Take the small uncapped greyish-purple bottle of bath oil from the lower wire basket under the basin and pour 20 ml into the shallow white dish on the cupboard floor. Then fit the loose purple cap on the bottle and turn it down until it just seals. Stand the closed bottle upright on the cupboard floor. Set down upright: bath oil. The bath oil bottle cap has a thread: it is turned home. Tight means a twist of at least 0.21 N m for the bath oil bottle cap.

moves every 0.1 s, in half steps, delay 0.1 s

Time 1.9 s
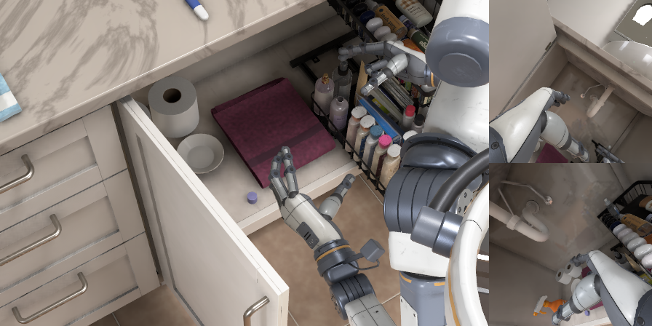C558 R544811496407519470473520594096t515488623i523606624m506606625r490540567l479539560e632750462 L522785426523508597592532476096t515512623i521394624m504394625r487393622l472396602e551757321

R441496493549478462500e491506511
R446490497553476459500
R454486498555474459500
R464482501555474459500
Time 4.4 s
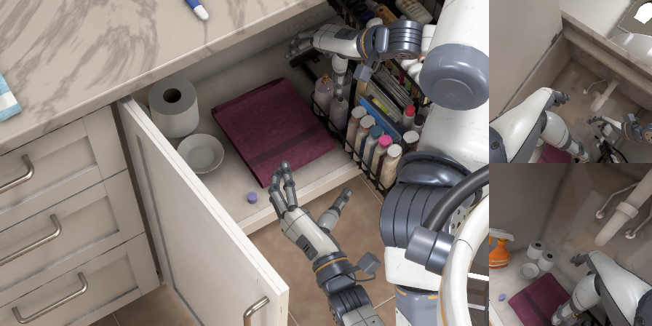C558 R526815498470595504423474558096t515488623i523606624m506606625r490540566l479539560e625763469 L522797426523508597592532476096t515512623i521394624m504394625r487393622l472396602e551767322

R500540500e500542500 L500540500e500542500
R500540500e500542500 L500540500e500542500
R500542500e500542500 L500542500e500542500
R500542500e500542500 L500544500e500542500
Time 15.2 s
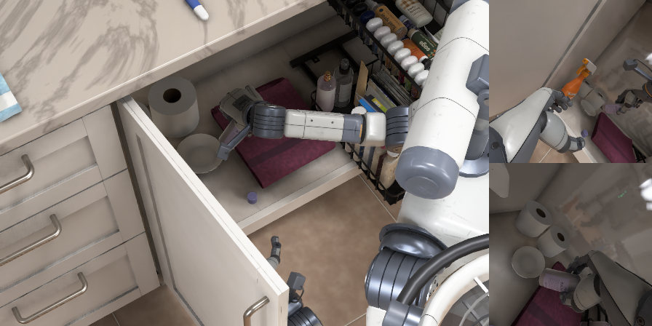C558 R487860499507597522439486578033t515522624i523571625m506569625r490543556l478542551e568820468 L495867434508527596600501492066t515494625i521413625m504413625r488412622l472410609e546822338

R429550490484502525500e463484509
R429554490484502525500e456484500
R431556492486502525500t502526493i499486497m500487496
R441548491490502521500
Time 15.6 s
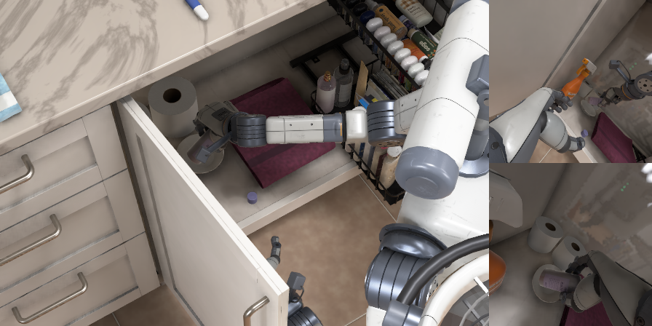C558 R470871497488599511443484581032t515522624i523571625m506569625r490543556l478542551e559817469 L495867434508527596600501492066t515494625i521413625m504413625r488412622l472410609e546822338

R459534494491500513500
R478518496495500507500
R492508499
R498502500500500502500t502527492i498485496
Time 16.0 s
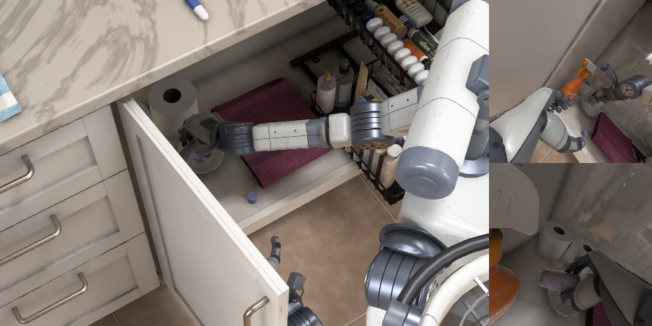C558 R462877495480598506446484582032t515522624i524571626m507569625r490543556l478542551e551814466 L495867434508528596600501492066t515494625i521413625m504413625r488412622l472410609e546822338

hold
hold
hold
hold
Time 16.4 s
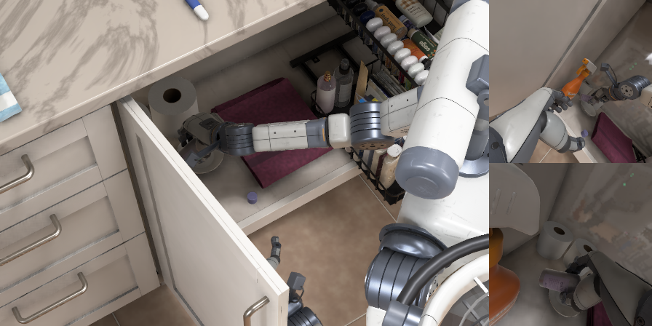C558 R462878495480598506446484582032t515522624i524571626m507569625r490543556l478542551e551813466 L495867434508527596600501492066t515494625i521413625m504413625r488412622l472410609e546822338

hold
hold
hold
hold
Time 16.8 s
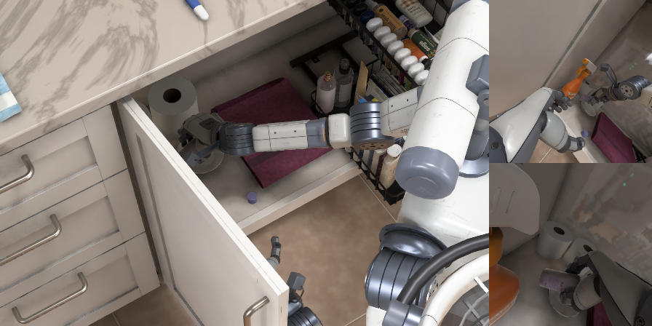C558 R463878495480598506446484582032t515522624i524571626m507569625r490543556l478542551e551814466 L495867434508527596600501492066t515494625i521413625m504413625r488412622l472410609e546822338

R498502498498500502500
R496504498496502504500
R492508497495504507500
R490510497491504511500
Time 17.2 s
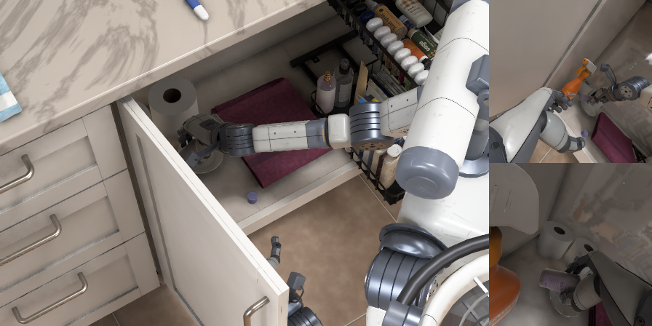C558 R462878495478597504447484583032t515522624i524571626m507569625r490543556l478542551e551813466 L495867434508527596600501492066t515494625i521413625m504413625r488412622l472410609e546822338

R490512497489504513500
R494512497487504513500
R496508496489502515500
R498506500491500515500
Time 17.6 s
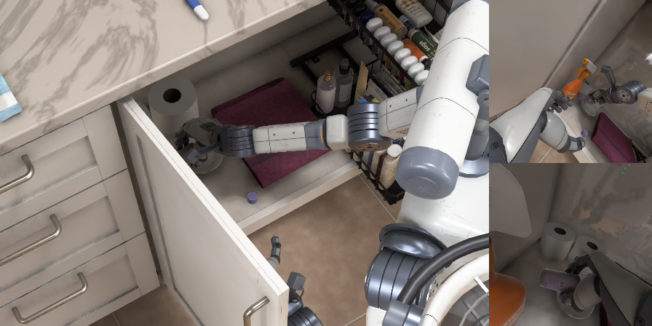C558 R460881494469595497450486586032t515523624i524571626m507569625r490543556l478542551e549813465 L495867434508527596600501492066t515494625i521413625m504413625r488412622l472410609e546822338

R500504502491500515500
R502502502489500517500
R502502502489500517500
R502504502491500515500
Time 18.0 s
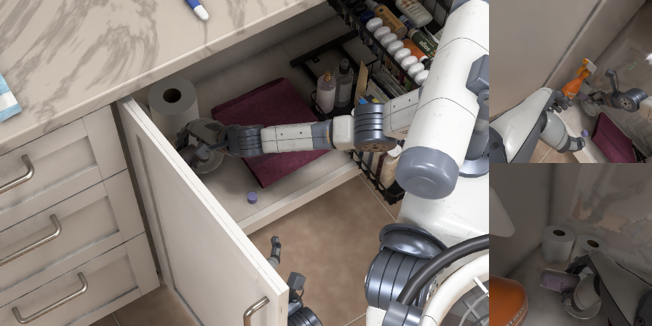C558 R459881494459591492452486587032t515523624i524571626m507569625r490543556l478542551e552815466 L495867434508527596600501492066t515494625i521413625m504413625r488412622l472410609e546822338

R500502500495500510500
R502502500497500506500
hold
hold
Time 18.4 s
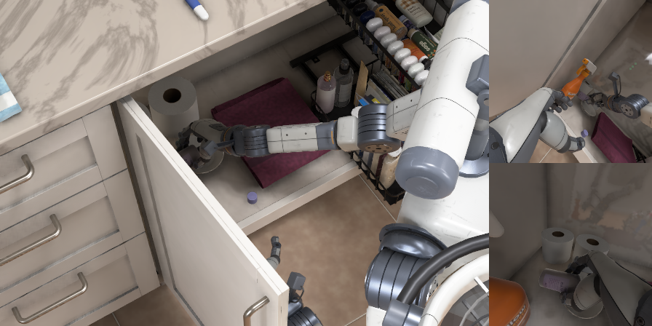C558 R459882494452587487453487587032t515523624i524571626m507569625r490543556l478542551e554816466 L495867434508527596600501492066t515494625i521413625m504413625r488412622l472410609e546822338

hold
hold
R500500500496500504500
R500500500495500508500
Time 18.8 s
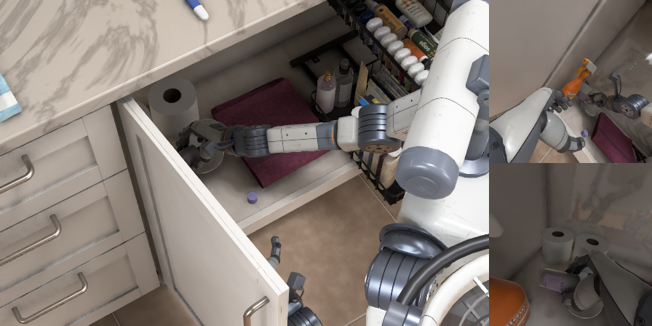C558 R459882494451586487453487587032t515523624i524571626m507569625r490543556l478542551e555816466 L495867434508527596600501492066t515494625i521413625m504413625r488412622l472410609e546822338

R502502502
hold
hold
hold
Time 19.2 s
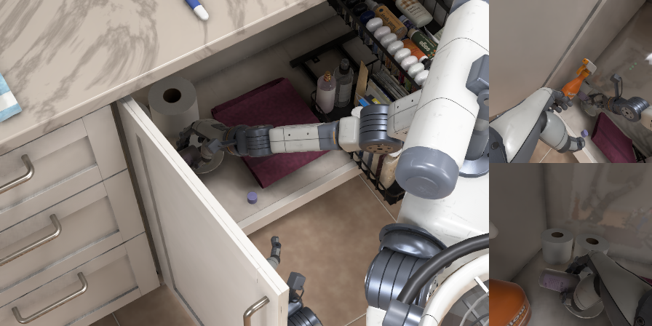C558 R459882494448584485454487588032t515523624i524571626m507569625r490543556l478542551e555816466 L495867434508527596600501492066t515494625i521413625m504413625r488412622l472410609e546822338

R500500500498500504500
R500500500495500508500
R502500500
hold
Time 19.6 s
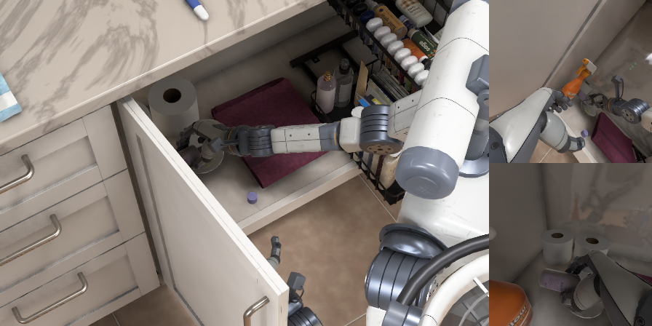C558 R459882494445582483454487588032t515523624i524571626m507569625r490543556l478542551e555816465 L495867434508527596600501492066t515494625i521413625m504413625r488412622l472410609e546822338

hold
hold
hold
R500500500500500502500
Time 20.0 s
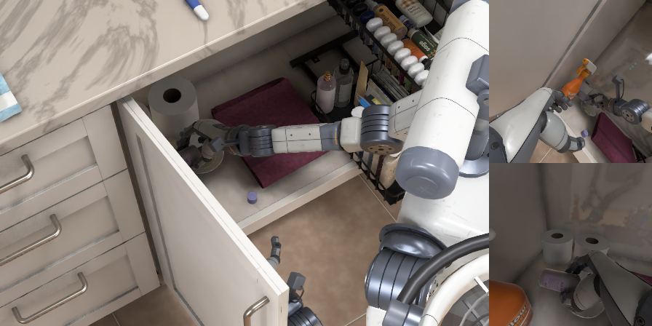C558 R459882494445582483454487588032t515523624i524571626m507569625r490543556l478542551e556817466 L495867434508527596600501492066t515494625i521413625m504413625r488412622l472410609e546822338

R500500500498500504500
R500500500
hold
hold
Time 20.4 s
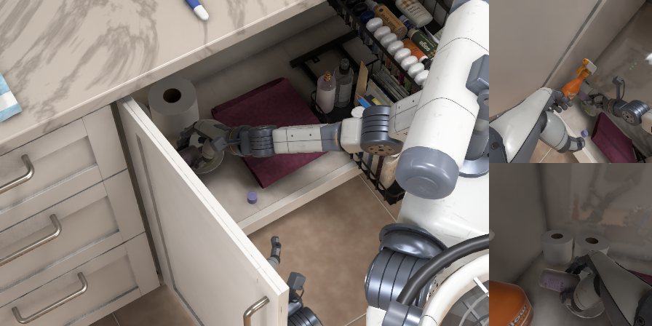C558 R459882494444581483454487588032t515523624i524571626m507569625r490543556l478542551e556817465 L495867434508527596600501492066t515494625i521413625m504413625r488412622l472410609e546822338

hold
hold
hold
hold
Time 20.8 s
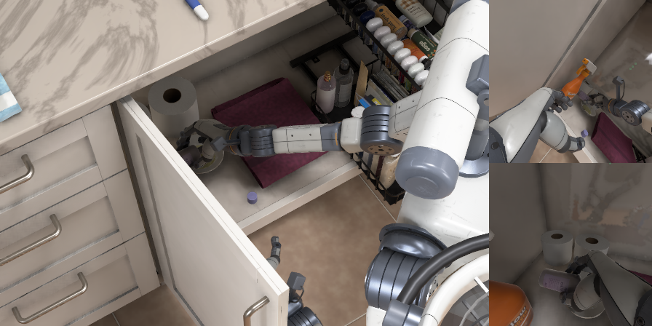C558 R459882494444581483454487588032t515523624i524571626m507569625r490543556l478542551e556817465 L495867434508527596600501492066t515494625i521413625m504413625r488412622l472410609e546822338

hold
hold
hold
hold
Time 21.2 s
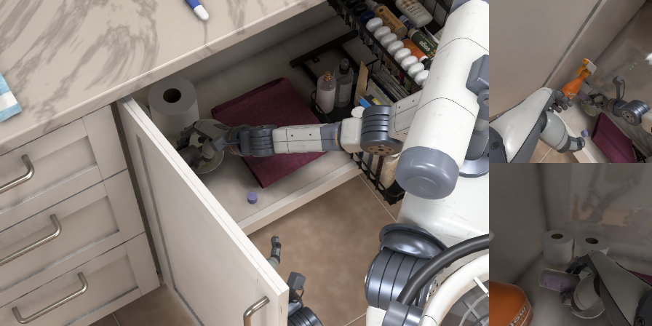C558 R459882494444581483454487588032t515523624i524571626m507569625r490543556l478542551e556817465 L495867434508527596600501492066t515494625i521413625m504413625r488412622l472410609e546822338

hold
hold
hold
hold
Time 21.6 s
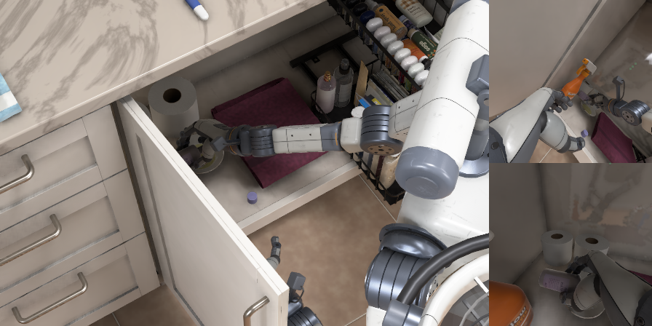C558 R459882494444581483454487588032t515523624i524571626m507569625r490543556l478542551e556817465 L495867434508527596600501492066t515494625i521413625m504413625r488412622l472410609e546822338

hold
R500496500502500496500
R498494500505500492500
R496490498509500487500
